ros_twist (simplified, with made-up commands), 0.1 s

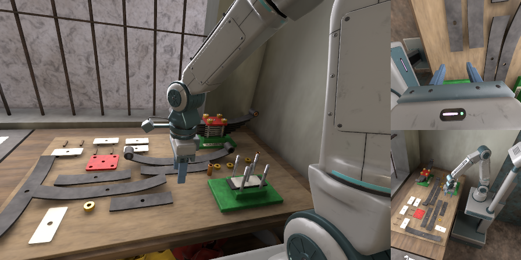R 381 158 119, 0 0 -100, 100 1 0, 52. Base. Camera -32 256 462, 86 -27 -44, -25 -96 11

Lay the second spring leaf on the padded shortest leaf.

twist: {linear: {x: 0.007, y: 0.217, z: -0.087}, angular: {x: 0.00, y: 0.00, z: 0.00}}
gripper: {position: 0.052}
cmd_vel: {linear: {x: 0.000, y: 0.000}, angular: {z: 0.00}}
